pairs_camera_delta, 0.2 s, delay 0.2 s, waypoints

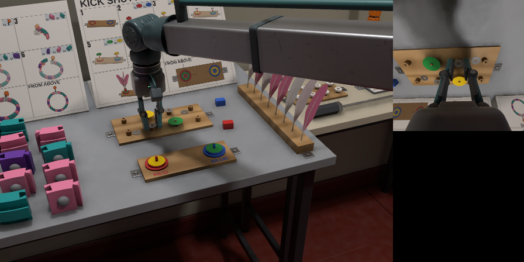R -110 -23 1085, 3 85 53, -94 20 -27, 20. Base. Camera 585, -3 -85 -53

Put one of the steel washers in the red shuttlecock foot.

position x=+0 y=-21 z=-18 rotation rx=-0.1 ry=+0.1 rz=+0.0 grip=-3 | base forward=+0 left=+0 turn_left=+0.0
